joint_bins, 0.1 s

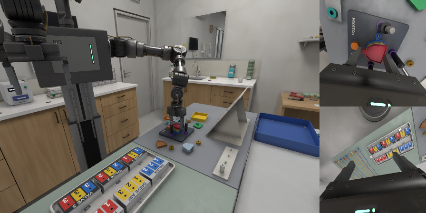R joints 140 12 -134 117 -43 31 -172, 459 -141 387, 0 0 -100, 0 100 0, 110. L joints 79 62 -116 104 -56 -14 56, 405 442 50, 0 0 -100, 96 28 0, 62. Torso joints 880. Camera 1003 -117 465, -76 55 -33, 60 80 -3

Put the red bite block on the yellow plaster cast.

128 128 128 128 128 128 128 255 128 128 128 128 128 128 128 170 128
